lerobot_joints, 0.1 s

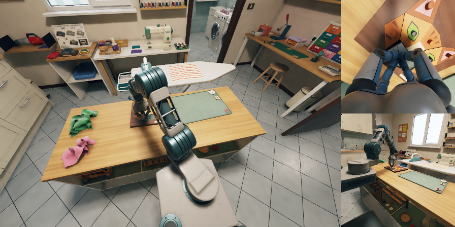R joints -24 0 35 100 0 45 112, 585 235 54, 0 0 -100, 4 -100 0, 7, tips 0 -13 157, 14 0 157, 0 13 157, -12 0 157. Torso joints 566. Base. Camera 14 147 752, 61 -13 -78, -21 -98 0
{"j1.pos": -24.4, "j2.pos": 0.4, "j3.pos": 34.8, "j4.pos": 100.1, "j5.pos": -0.2, "j6.pos": 44.7, "j7.pos": 111.7, "grip.pos": 4, "thumb_x.pos": 0.0, "thumb_y.pos": -13.1, "thumb_z.pos": 157.0, "index_x.pos": 13.6, "index_y.pos": 0.0, "index_z.pos": 156.9, "middle_x.pos": 0.0, "middle_y.pos": 12.8, "middle_z.pos": 157.3, "ring_x.pos": -12.4, "ring_y.pos": 0.0, "ring_z.pos": 157.4, "t1.pos": 565.8, "forward.pos": 0.0, "left.pos": 0.0, "turn_left.pos": 0.0}

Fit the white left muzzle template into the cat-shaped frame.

{"j1.pos": -24.2, "j2.pos": 0.2, "j3.pos": 35.0, "j4.pos": 100.5, "j5.pos": -0.1, "j6.pos": 44.1, "j7.pos": 110.8, "grip.pos": 0, "thumb_x.pos": 0.0, "thumb_y.pos": -6.9, "thumb_z.pos": 153.9, "index_x.pos": 4.3, "index_y.pos": 0.0, "index_z.pos": 151.7, "middle_x.pos": -1.0, "middle_y.pos": 2.6, "middle_z.pos": 152.2, "ring_x.pos": -1.2, "ring_y.pos": 0.0, "ring_z.pos": 151.4, "t1.pos": 565.8, "forward.pos": 0.1, "left.pos": 0.0, "turn_left.pos": 0.0}
